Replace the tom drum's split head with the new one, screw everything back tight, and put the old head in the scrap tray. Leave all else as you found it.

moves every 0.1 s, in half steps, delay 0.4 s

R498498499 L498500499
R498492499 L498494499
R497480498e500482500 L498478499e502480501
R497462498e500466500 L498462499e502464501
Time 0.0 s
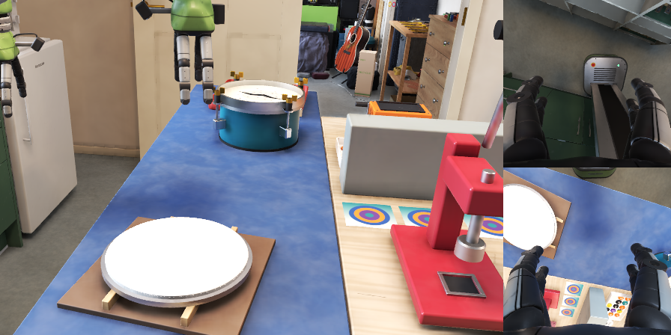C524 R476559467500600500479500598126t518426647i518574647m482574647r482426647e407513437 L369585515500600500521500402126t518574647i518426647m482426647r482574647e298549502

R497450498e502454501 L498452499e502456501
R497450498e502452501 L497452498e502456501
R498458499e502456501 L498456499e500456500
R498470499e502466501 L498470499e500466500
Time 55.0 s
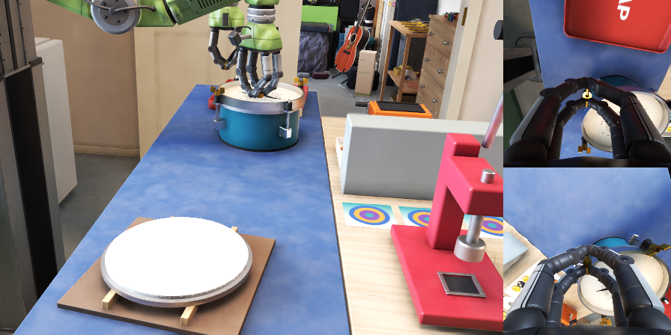C524 R503577528501600501423500564000t518495645i518504645m482506645r482493646e430535524 L482576596501600500600499507000t519505645i518496645m482494647r482507646e410534615

R468588487 L480594502500434500500
R484590492499498502500 L488602500500458500500
R492584498500498500500e487538499 L494598499500476500500e491524504
R496566500 L497580498498486499500
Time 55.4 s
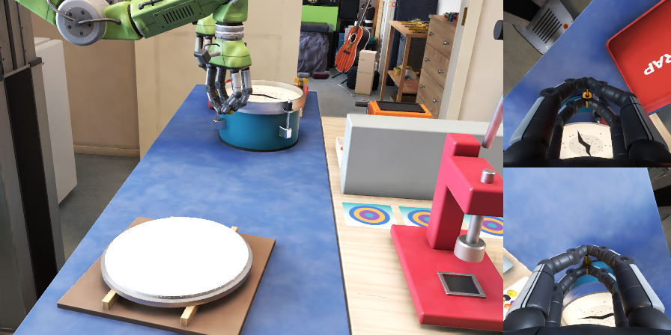C524 R487587521500600501418500557000t518495645i518504645m482506645r482493646e414541522 L473583598500600500566500575000t519505645i518496645m482494647r482507646e402540617

R496546500 L496558500498492499500
R497528501 L497534501
R496520502t500529480i500459466m500459467r500542466 L496524500t500472480i500541466m500544463r500455463
R497512501t500520487i500469477m500468478r500532477 L498514499499500497500t500480487i500530478m500534476r500466476
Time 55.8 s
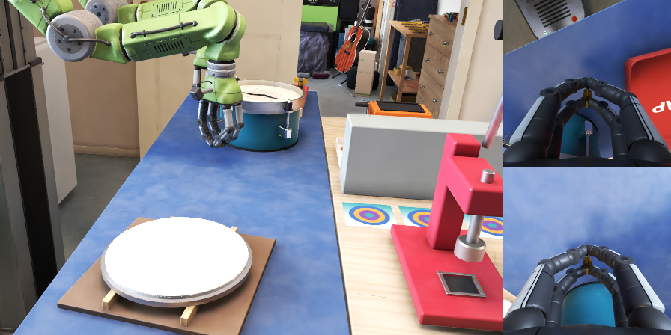C524 R484606520499600500417499556000t518495645i518504645m482506645r482493646e408549521 L471605598499600501542500591000t519505645i518496645m482494647r482507646e398550618

R498506499t500502497i500493494m500492494r500509494 L500508500t500499497i500507494m500509493r500490493
Rt500488502i500512501m500510501r500490501 Lt500512502i500487501m500490500r500510500
Rt500487502i500515502m500513502r500487501 Lt500513502i500485502m500487500r500513500
Rm500514502r500486501 L497498501m500486501r500514501
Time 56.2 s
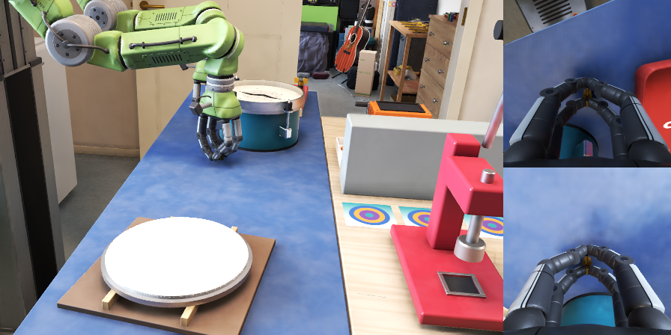C524 R484612520499600500417499556000t518495645i518504646m482506645r482493646e407552521 L471612597499600500539500592000t519505645i518496645m482494647r482507646e397552618

Rm500507501r500493501 Lm500493501r500507501
Rm500502500r500498500 Lr500502500
Ri500501500m500499500r500501500 Lm500501500r500499500
L498498499
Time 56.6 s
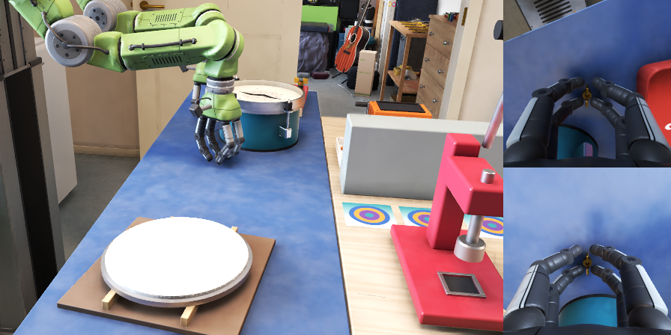C524 R484613520500600500417500556015t518484646i518515646m482516646r482484646e407552521 L471613597500600500539500592016t519517646i518485646m482485646r482516646e397552618

R499488502 L498490499
R499472502 L499480502
R497448501500496500500 L499464502
R498426499500494500500 L497448501500502500500
R506408501500488500500 L497430501502504501500
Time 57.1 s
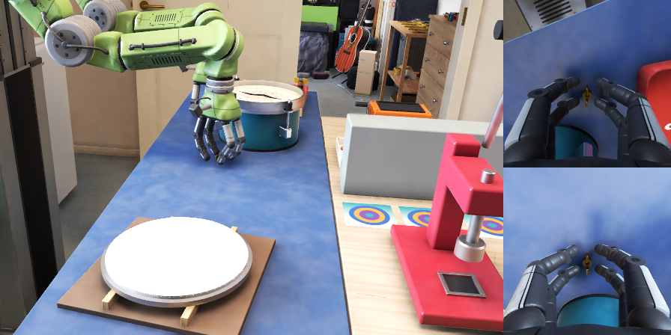C524 R484613520500600500417500556022t518481647i518519647m482520647r482480646e407552521 L471613597500600500539500592022t519519647i518481647m482480647r482520646e396552618

R517400506500480500500 L500418500502504501500
R539402512500466500500 L504412498501506503500
R561412519500450500500 L508410498501510503500
R585438526499434502500 L516414496500518500500
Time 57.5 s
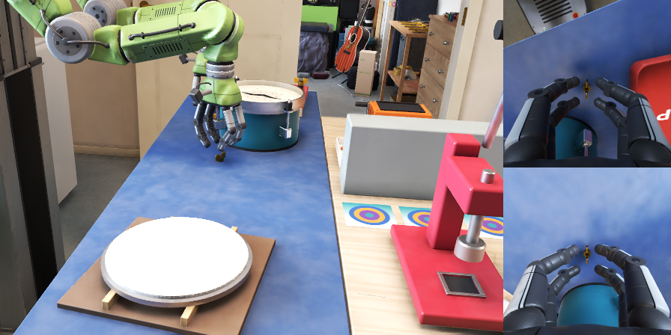C524 R484602520500600500416500554022t518481647i518519647m482519647r482481646e408550521 L471605597501600500540500592022t519519647i518481647m482481647r482519646e397551618

R601462531499422502500e557466507 L527424493500528500500e534442490
R603480535500420500500e550482507 L544454489501544503500e548446487
R600488535500424500500 L555484487501556503500e556466485
R586496531500434500500 L552500487500554500500e551484486
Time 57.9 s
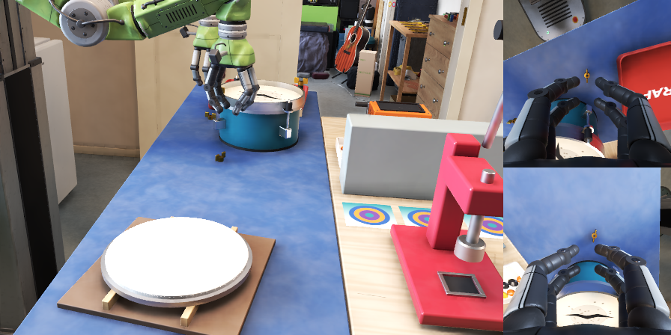C524 R492582522501600500405501531022t518481647i518519647m482519647r482481646e418540522 L472587597500600500544500590022t519519647i518481647m482481647r482519646e400544617

R566498526501448498500 L541502490499542497500
R540502519502466497500e534452509 L525502494499528497500e516502496
R522498511500480496500e511470502 L512498496498518499500e516494496
L502498497
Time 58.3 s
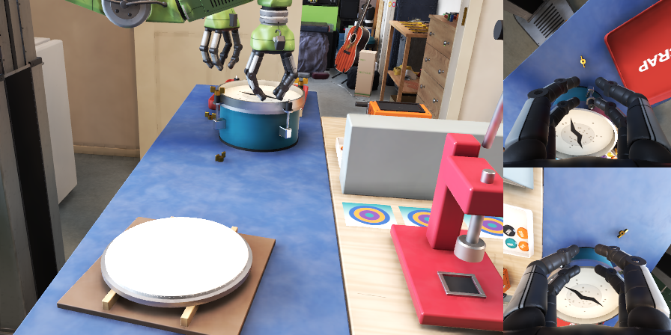C524 R514577529499600500403499474022t518481647i518519647m482519647r482481646e439530525 L481577595499600500569500572022t519519647i518481647m482481647r482519646e410534615

R497502501501498498500
L500498500501500498500
hold
hold
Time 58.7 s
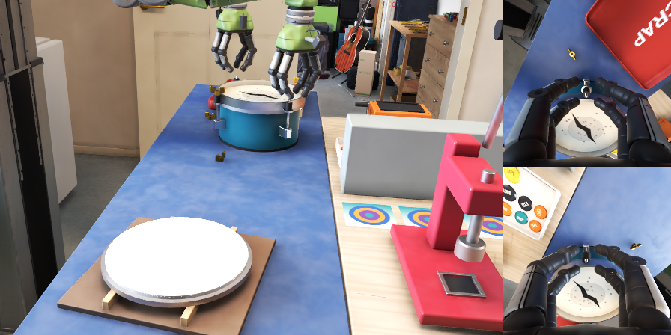C524 R525577533499600500415500448022t518481647i518519647m482519647r482481646e448520527 L488577593499600500585501553022t519519647i518481647m482481647r482519646e415532613

L497500501
hold
hold
hold
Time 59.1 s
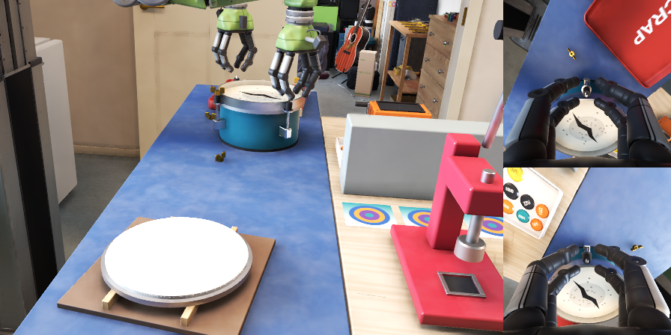C524 R525577533500600500415500447022t518481647i518519647m482519647r482481646e448521527 L488577593500600500585500553022t519519647i518481647m482481647r482519646e416532613

hold
R498508499 L497506498
R498516499 L497514498
R498522499 L496522500
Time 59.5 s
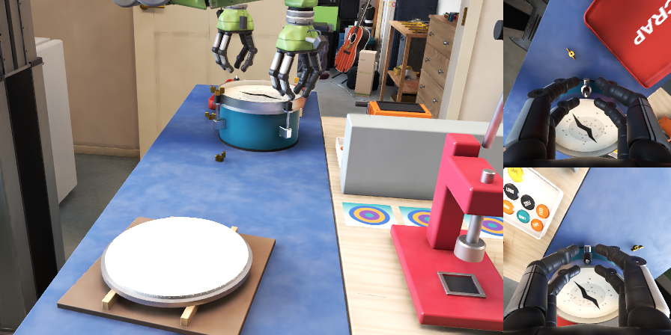C524 R525577533500600500415500447022t518481647i518519647m482519647r482481646e448521527 L488577593500600500585500553022t519519647i518481647m482481647r482519646e415532613

R498526499498500499500 L496526500
R498524499 L496524500
R496518500t500503500i500497500m500497500r500502500 L497518501t500497500i500503500m500503500r500498500
R496510500500500500500t500505500i500494500m500495500r500505500 L497512501t500495500i500505500m500505500r500496500
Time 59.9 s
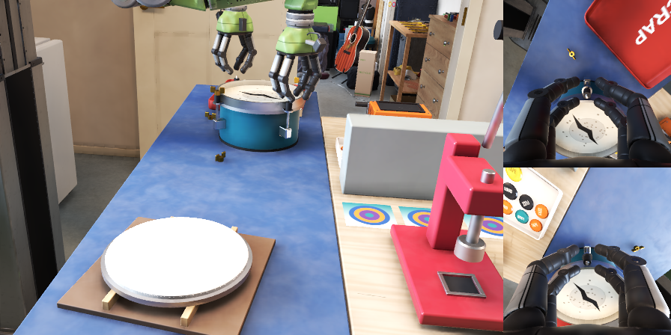C524 R525579533500600500415500447022t518481647i518519647m482519647r482481646e448521527 L488579593500600500585500553022t519519647i518481647m482481647r482519646e415533613

R496508500t500505500m500495500 Lt500495500i500505500r500496500
Rt500505500i500494500m500495500r500505500 L498502499t500495500i500505500m500505500r500495500
Rt500505500i500494500m500495500r500505500 L498500499t500495500i500505500m500505500r500495500
Rt500505500i500494500m500495500r500505500 Lt500495500i500505500m500505500r500495500
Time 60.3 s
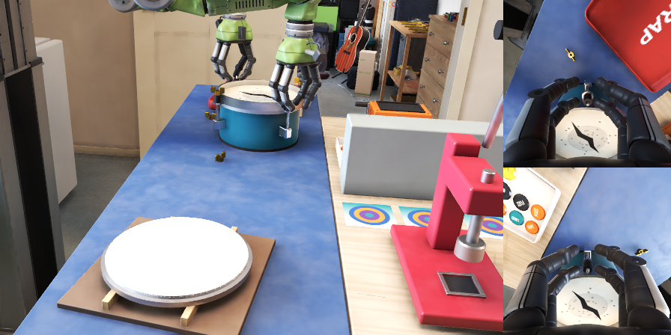C524 R526584533500600500415500447021t518482647i518519647m482519647r482481646e448523527 L488584593500600500585500553021t519518647i518482647m482481647r482519646e414536613

Rt500505500i500494500m500500499r500500499 Lt500495500i500505500m500500499r500501500
Rt500505500i500494499m500500499r500499499 Lt500495500i500505500m500500499r500501499
Rt500501500i500498499m500495499r500504499 Lt500495500i500505500
Rt500502498i500495497m500491498r500508498 Lt500498499i500504498m500507498r500492498
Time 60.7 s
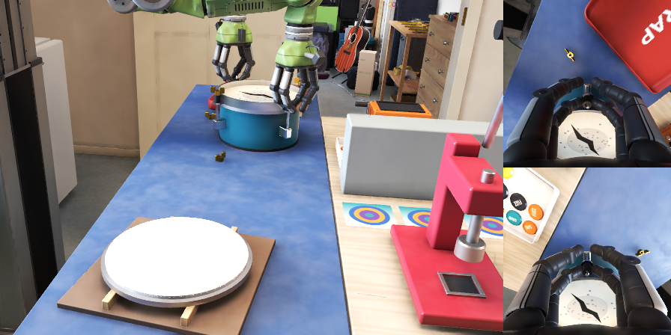C524 R525585533500600500415500447007t518488647i518511647m482514647r482486647e448523527 L488585593500600500585500553008t519512647i518488647m482486647r482514647e414536613

Lt500499498i500504497
Ri500496498 Lt500498498i500505497m500508498r500491498
Lt500497499r500492498
hold
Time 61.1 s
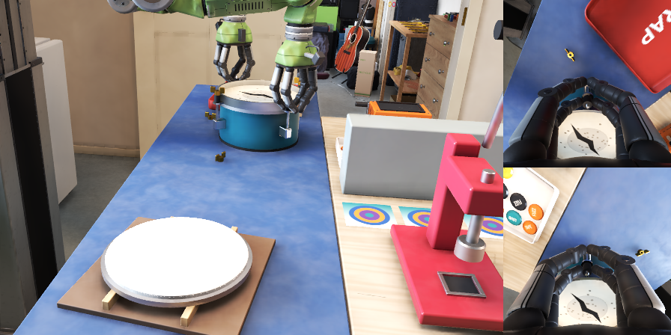C524 R525585533500600500415500447000t518493647i518507647m482514647r482485647e448523527 L488585593500600500585500553000t519506647i518492647m482486646r482515646e414536613

R497494501 L497496501
R497484501 L497486501
R497470498m500493497 L497474501
R491456495 L496460500498498499500
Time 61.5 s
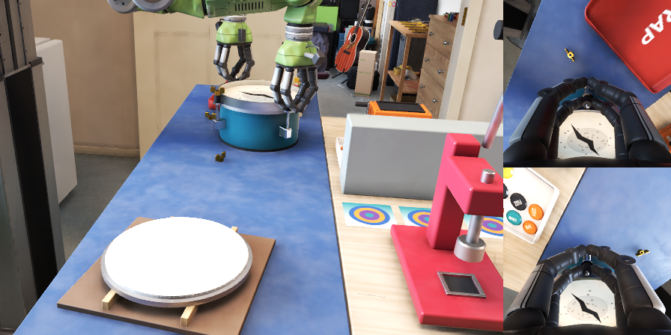C524 R525585533500600500415500447000t518493646i518506646m482512647r482486647e448523527 L488585593500600500585500553000t519506646i518493646m482487647r482513647e414536613

R479452488 L488458493498494499500
R454472472 L467470473500482500500
R432494458 L446486453500472500500
R421508452 L434498446500468500500
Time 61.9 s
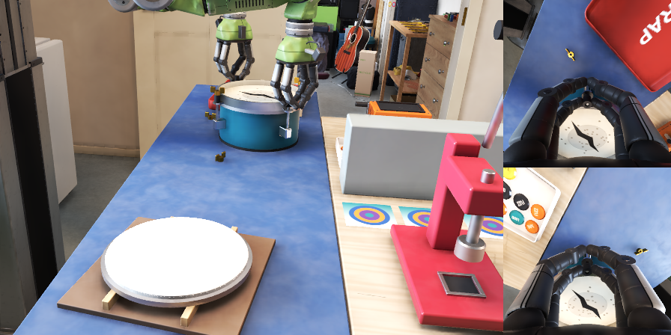C524 R525582533500600500415500447000t518493646i518506646m482512647r482486647e448523527 L488582593500600500585500553000t519506646i518493646m482488647r482513647e414535613

R422516450 L434502443499466502500
R428528454501502503500 L436508444501466503500
R432540458e439528484 L439516446501466503500
R435548460 L444528450499468502500t500498499
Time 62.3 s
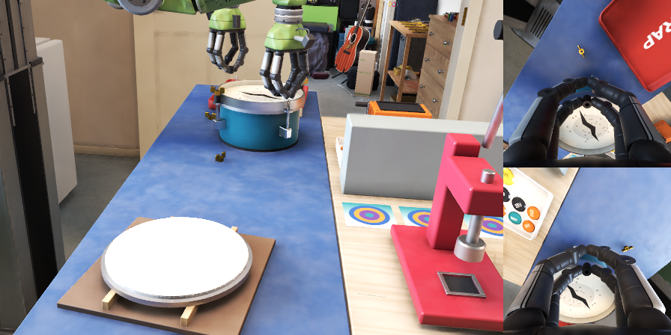C524 R517576528501600500415501447000t518493646i518506646m482512647r482486647e440526524 L482576588501600499578500563000t519506646i518493646m482488647r482513647e411534613

R437550462 L448540454497472501500
R437550462 L456552461497476501500
R436550463 L463562468500480500500
R437550462 L472568476500486500500
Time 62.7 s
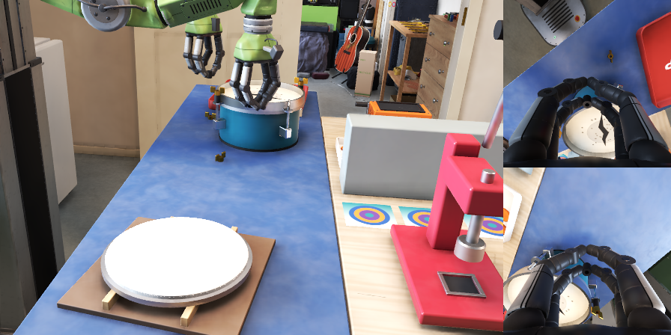C524 R502582518501600501415501448000t518493646i518506646m482512647r482486647e425534520 L468578575500600500559500580000t519506646i518493646m482488647r482513647e404537612

R437550462499502502500 L480572483497490501500
R440552464 L489574491497492501500
R448552471 L497570498498494499500
R465550481 L497556501
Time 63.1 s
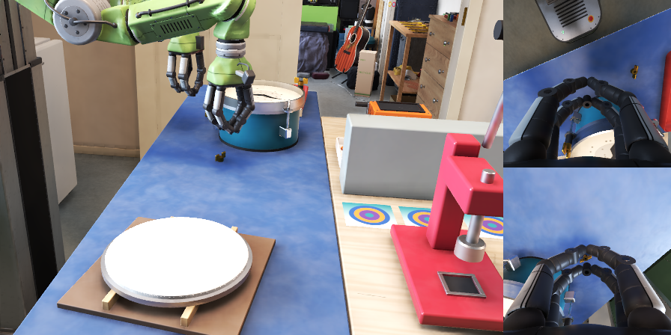C524 R488593509500600501415501448000t518493646i518506646m482512647r482486647e412541518 L459589567500600500543500590000t519506646i518493646m482488647r482513647e399545612

R482544491 L498540503
R494534499 L501526503
R497522501i500497499m500494498 L499518502t500499499i500503499
R499510502t500498500i500502500m500498499r500503499 L499510502t500503499i500498499m500503498r500497498
